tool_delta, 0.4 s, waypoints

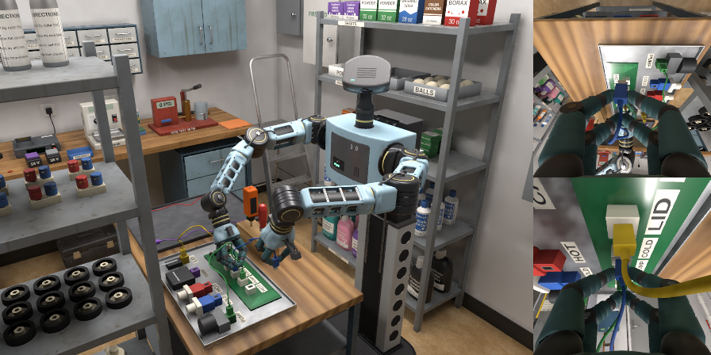R -115 816 1157, 34 81 -48, 84 -2 55, 9, tips 18 -13 129, 19 13 130, -19 5 129, -19 -3 129. L 0 661 979, -18 90 39, -86 5 -50, 10, tips 18 11 130, 19 -15 131, -19 -5 130, -19 4 130. Base. Camera 884, -1 40 91, 100 2 0

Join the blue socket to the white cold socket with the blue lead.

R506500508500500500491t500533477i500453456m500457454r500542454 L500498499500500500490t500469479i500546462m500541461r500460461 B500500500
